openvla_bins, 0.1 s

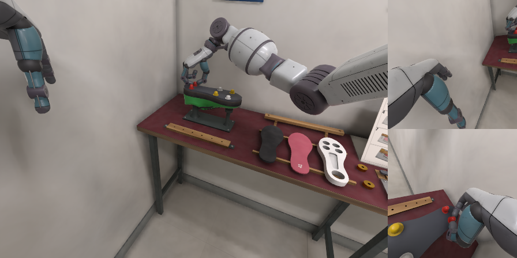R 2 -208 883, -2 81 59, -99 7 -13, 5, tips 24 39 133, 27 75 135, 9 54 89. L -299 -81 373, -4 82 57, 51 51 -69, 119, tips 21 13 152, 30 -130 154, 6 -130 154. Base. Camera 497, 4 -82 -58

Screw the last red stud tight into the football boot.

128 128 128 129 109 115 0 128 127 128 128 130 128 128 128 128 128 128 128 128 128 128 255 128 128 128 128 128 128 128 128 128 128 128 128
